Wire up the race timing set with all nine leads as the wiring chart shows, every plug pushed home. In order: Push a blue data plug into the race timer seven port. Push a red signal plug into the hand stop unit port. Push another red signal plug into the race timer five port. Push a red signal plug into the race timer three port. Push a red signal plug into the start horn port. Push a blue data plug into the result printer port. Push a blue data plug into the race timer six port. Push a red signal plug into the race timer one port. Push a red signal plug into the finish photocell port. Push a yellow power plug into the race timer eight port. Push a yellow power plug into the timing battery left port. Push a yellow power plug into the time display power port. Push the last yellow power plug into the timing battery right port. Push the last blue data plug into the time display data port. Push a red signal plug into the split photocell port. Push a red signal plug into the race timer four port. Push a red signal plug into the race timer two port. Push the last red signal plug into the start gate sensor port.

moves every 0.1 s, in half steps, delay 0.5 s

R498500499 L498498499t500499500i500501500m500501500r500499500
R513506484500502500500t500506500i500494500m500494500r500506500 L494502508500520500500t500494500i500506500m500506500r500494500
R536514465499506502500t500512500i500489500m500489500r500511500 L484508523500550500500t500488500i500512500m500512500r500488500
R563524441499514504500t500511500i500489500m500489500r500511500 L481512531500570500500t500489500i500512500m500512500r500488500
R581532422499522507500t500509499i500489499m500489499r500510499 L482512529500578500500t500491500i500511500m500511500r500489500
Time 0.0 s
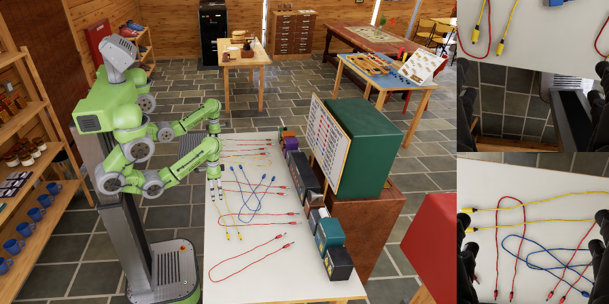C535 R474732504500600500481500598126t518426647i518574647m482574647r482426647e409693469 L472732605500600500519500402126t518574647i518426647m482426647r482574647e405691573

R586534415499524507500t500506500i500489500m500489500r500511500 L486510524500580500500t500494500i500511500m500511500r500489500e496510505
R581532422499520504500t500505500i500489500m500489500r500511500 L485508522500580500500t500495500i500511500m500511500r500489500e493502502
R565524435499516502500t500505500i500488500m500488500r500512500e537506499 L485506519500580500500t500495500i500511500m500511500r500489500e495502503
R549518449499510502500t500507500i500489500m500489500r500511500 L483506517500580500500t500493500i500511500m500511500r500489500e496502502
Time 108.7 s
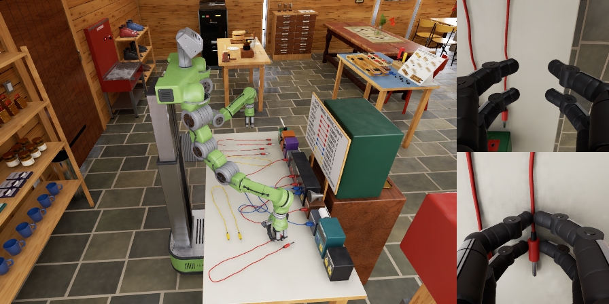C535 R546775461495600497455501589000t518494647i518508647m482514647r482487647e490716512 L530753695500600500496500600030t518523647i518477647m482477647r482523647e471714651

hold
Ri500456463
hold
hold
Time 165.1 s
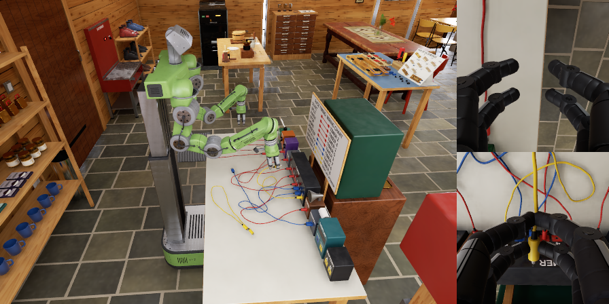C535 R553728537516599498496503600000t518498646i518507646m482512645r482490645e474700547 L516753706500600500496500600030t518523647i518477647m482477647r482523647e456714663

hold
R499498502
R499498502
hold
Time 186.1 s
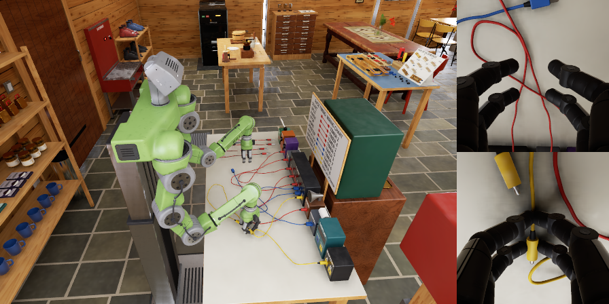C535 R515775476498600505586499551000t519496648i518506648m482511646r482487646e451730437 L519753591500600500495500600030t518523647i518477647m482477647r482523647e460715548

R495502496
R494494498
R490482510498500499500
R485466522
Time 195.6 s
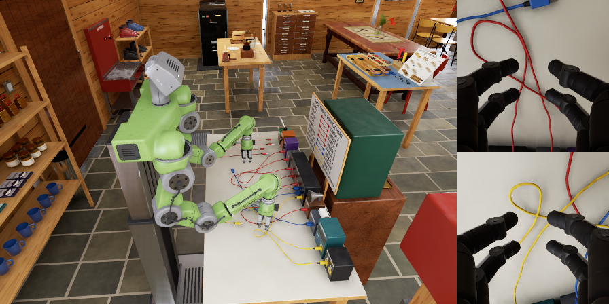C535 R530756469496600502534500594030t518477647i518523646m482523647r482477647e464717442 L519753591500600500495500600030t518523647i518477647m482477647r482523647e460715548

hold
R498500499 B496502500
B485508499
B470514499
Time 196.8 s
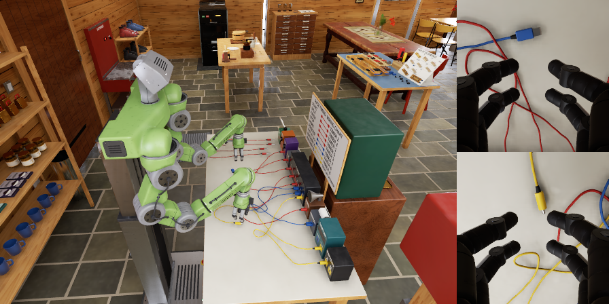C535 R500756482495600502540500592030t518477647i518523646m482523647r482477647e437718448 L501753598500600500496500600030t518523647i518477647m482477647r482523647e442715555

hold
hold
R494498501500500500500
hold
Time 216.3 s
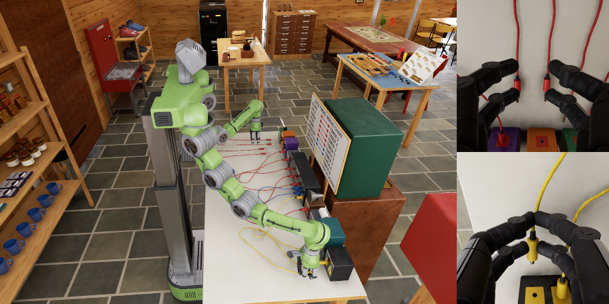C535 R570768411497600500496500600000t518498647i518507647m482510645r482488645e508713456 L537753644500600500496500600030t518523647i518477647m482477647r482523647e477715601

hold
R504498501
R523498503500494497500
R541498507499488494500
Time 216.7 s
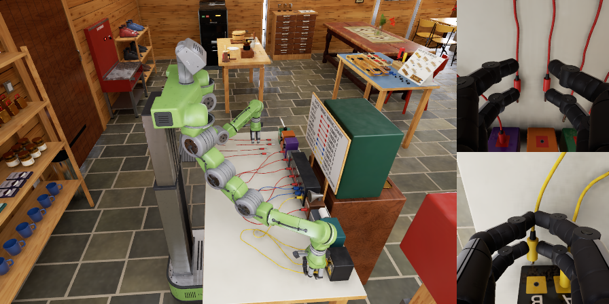C535 R574768411497600500496500600000t518498647i518507647m482510645r482488645e512709454 L536753644500600500496500600030t518523647i518477647m482477647r482523647e477715601

R541500507
R530498504500496497500
R517496501
R510498503
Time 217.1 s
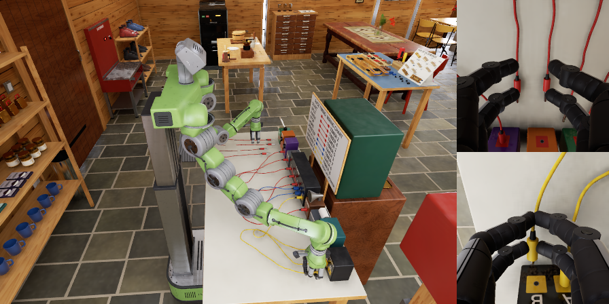C535 R575768411497600500496500600000t518498647i518507647m482510645r482488645e512709454 L536753644500600500496500600030t518523647i518477647m482477647r482523647e477715601

R506498502
R506498502
hold
R504498501
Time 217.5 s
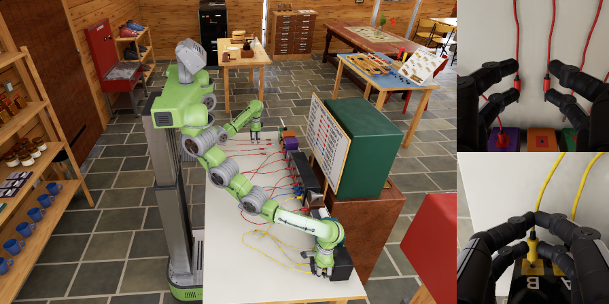C535 R583768412499600500490500600000t518498647i518507647m482510645r482488645e518704453 L537753644500600500496500600030t518523647i518477647m482477647r482523647e477715601

hold
hold
R510496500
R517494501
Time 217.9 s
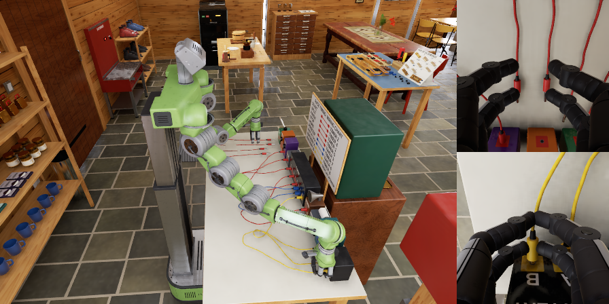C535 R584768412500600500490500600000t518498647i518507647m482510645r482488645e519703453 L536753644500600500496500600030t518523647i518477647m482477647r482523647e477715601

R520492503
R524490502
R526490503
R527490501
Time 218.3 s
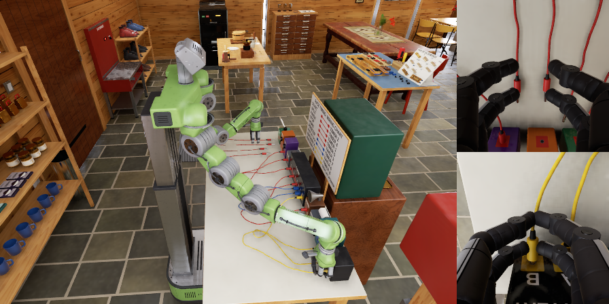C535 R584768412500600500490500600000t518498647i518507647m482510645r482488645e519703453 L536753644500600500496500600030t518523647i518477647m482477647r482523647e478715601

hold
Rr500543468
hold
hold
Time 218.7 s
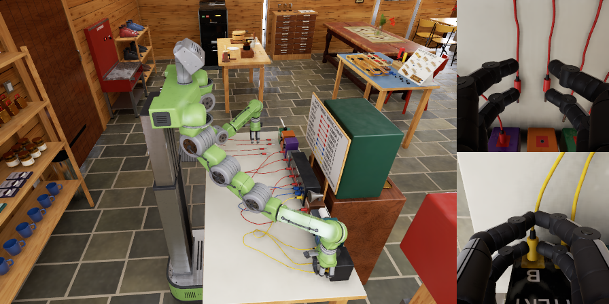C535 R586767412499600500490500600000t518498647i518507647m482510645r482489645e521700452 L536753643500600500496500600030t518523647i518477647m482477647r482523647e478715601

R506494499
R494496501
R494498501
hold
hold
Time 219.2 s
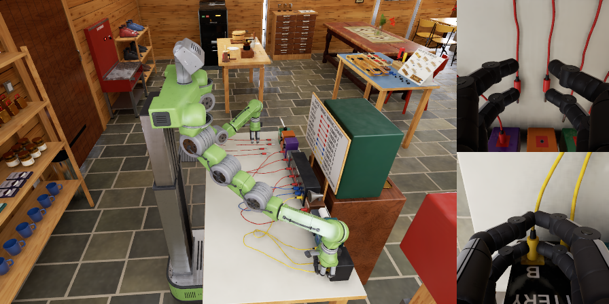C535 R586767412498600500491500600000t518498647i518507647m482510645r482489645e522698452 L536753644500600500496500600030t518523647i518477647m482477647r482523647e478715601

hold
Rt500534474i500453460m500458468r500543468
Rt500523483i500463473m500467479r500533479
Rt500501495i500489492m500490495r500511495
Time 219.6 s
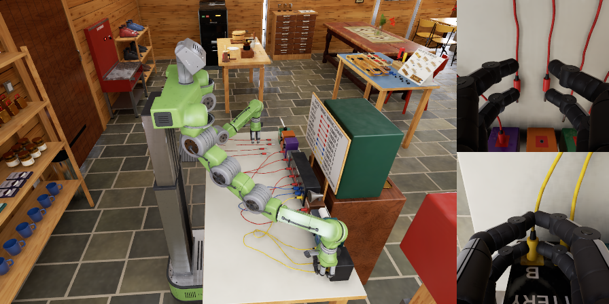C535 R586767412499600499490500600000t518498647i518507647m482510645r482488645e520702453 L537753644500600500496500600030t518523647i518477647m482477647r482523647e478715601

Rt500484500i500511499m500508501r500493501
Rt500482500i500515500m500511501r500491501
R497498500i500518502m500511502r500491502
Rt500494501i500509501m500507501r500494501
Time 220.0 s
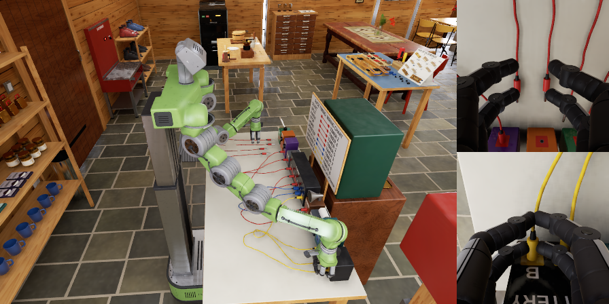C535 R586767412500600500490500600000t518498647i518507647m482510645r482488645e520702453 L536753644500600500496500600030t518523647i518477647m482477647r482523647e477715601

R497498500i500502500m500502500r500498500
Ri500499500m500499500
Rr500501500
hold
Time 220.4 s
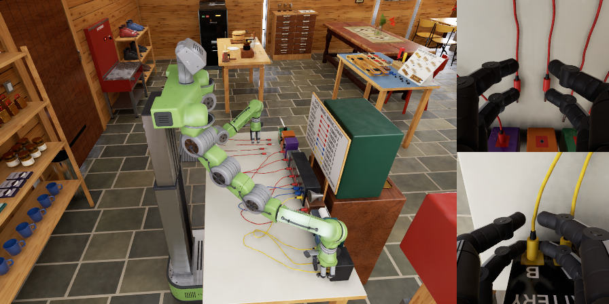C535 R586767412500600500490500600023t518480646i518518646m482519646r482481646e520702453 L536753644500600500496500600030t518523647i518477647m482477647r482523647e477715601

R497496500
R497494500
R499492502
R496486505
R487466513
R474450526
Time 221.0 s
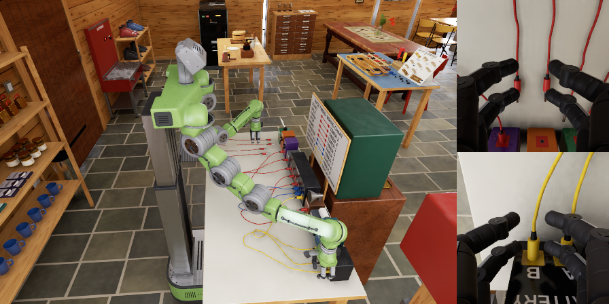C535 R586767412500600500490500600026t518479647i518521646m482520647r482479647e520702453 L536753644500600500496500600030t518523647i518477647m482477647r482523647e477715601

R457454563500492500500
R441470602502486501500
R435488625502478501500
R436496631502474501500
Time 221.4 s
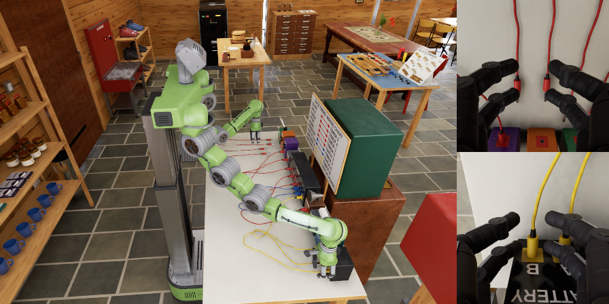C535 R585764412500600500490500600026t518479647i518521646m482520647r482479647e519703453 L537753643500600500496500600030t518523647i518477647m482477647r482523647e477715601

R436500633500470503500
R439502633500466503500
R448502635502462504500
R455502636503458503500
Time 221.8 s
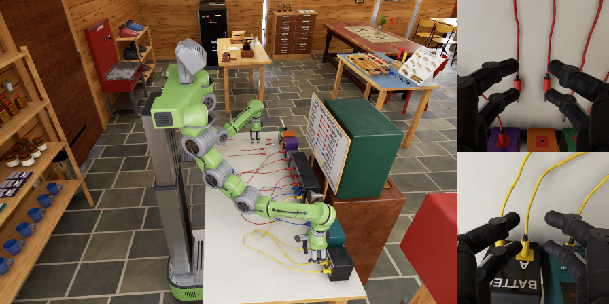C535 R576757427501600499484501599026t518479647i518521646m482520647r482479647e511711461 L536753643500600500496500600030t518523647i518477647m482477647r482523647e477715601

R464502640502456501500
R466502642502454501500
R455502636502454501500
R437502629502452501500
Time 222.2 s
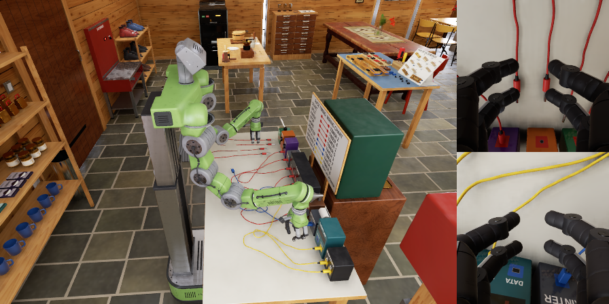C535 R564757454501600498462502592026t518479647i518521646m482520647r482479647e496720476 L536753644500600500496500600030t518523647i518477647m482477647r482523647e477715601

R425502625502450501500
R419502623502450501500
R418502621502450501500
R419502620502452504500
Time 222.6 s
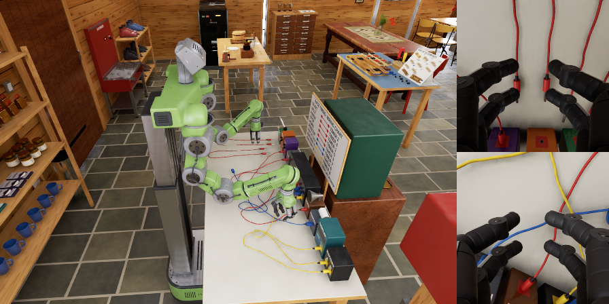C535 R557757483500600499435501576026t518479647i518521646m482520647r482479647e486722486 L536753644500600500496500600030t518523647i518477647m482477647r482523647e478715601

R421502621502452504500
R422502622502454501500
R425502625502454501500
R428502627502456501500
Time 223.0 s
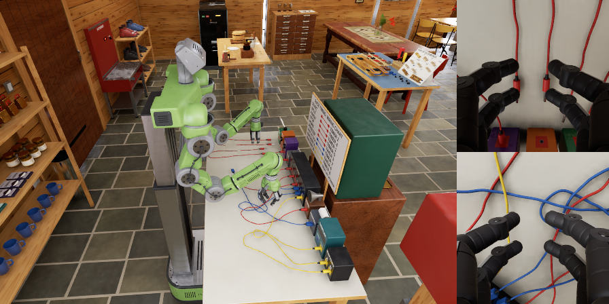C535 R542758509501600498413502549026t518479647i518521646m482520647r482479647e473723491 L536753644500600500496500600030t518523647i518477647m482477647r482523647e478715601

R432502630502460501500
R434500629502464501500
R436500631503466503500
R436502628503470503500
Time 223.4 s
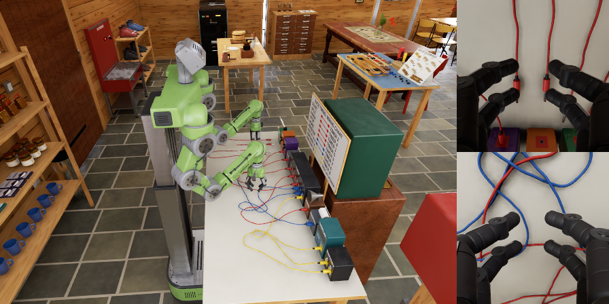C535 R526758534501600498402501518026t518479647i518521646m482520647r482479647e468722492 L536753644500600500496500600030t518523647i518477647m482477647r482523647e478715601

R441508614502476501500
R451516596503482500500
R466528565503488500500
R480536535
